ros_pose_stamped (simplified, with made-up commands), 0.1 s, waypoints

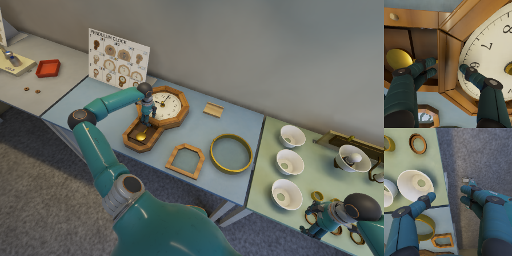R 353 -349 202, 0 0 -100, -100 -4 0, 47, tips 0 -33 145, 12 32 146, -12 32 146. L 487 487 58, 1 1 -100, 100 9 1, 45, tips 0 31 146, 12 -31 147, -12 -31 147. Base. Camera 31 14 907, 52 23 -82, 50 -86 7
right_pose: {position: {x: 0.3531, y: -0.3489, z: 0.2017}, orientation: {x: 0.721, y: -0.693, z: -0.001, w: 0.000}}
right_gripper: {position: 0.0474}
right_thumb: {thumb_x: 0.0000, thumb_y: -0.0327, thumb_z: 0.1452}
right_index: {index_x: 0.0115, index_y: 0.0317, index_z: 0.1464}
right_middle: {middle_x: -0.0115, middle_y: 0.0319, middle_z: 0.1464}
left_pose: {position: {x: 0.4865, y: 0.4871, z: 0.0577}, orientation: {x: 0.674, y: 0.739, z: 0.006, w: 0.000}}
left_gripper: {position: 0.0450}
left_thumb: {thumb_x: 0.0000, thumb_y: 0.0314, thumb_z: 0.1456}
left_index: {index_x: 0.0115, index_y: -0.0307, index_z: 0.1466}
left_middle: {middle_x: -0.0115, middle_y: -0.0307, middle_z: 0.1466}
base: {forward: 0.0000, left: 0.0000, turn_left: 0.000}

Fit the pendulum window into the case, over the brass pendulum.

right_pose: {position: {x: 0.3536, y: -0.3490, z: 0.2017}, orientation: {x: 0.721, y: -0.693, z: -0.001, w: 0.000}}
right_thumb: {thumb_x: 0.0000, thumb_y: -0.0325, thumb_z: 0.1452}
right_index: {index_x: 0.0115, index_y: 0.0315, index_z: 0.1464}
right_middle: {middle_x: -0.0115, middle_y: 0.0322, middle_z: 0.1464}
left_pose: {position: {x: 0.4860, y: 0.4878, z: 0.0597}, orientation: {x: 0.673, y: 0.739, z: 0.006, w: 0.000}}
left_gripper: {position: 0.0473}
left_thumb: {thumb_x: 0.0000, thumb_y: 0.0328, thumb_z: 0.1455}
left_index: {index_x: 0.0115, index_y: -0.0314, index_z: 0.1466}
left_middle: {middle_x: -0.0115, middle_y: -0.0314, middle_z: 0.1466}
base: {forward: -0.0002, left: -0.0003, turn_left: 0.000}
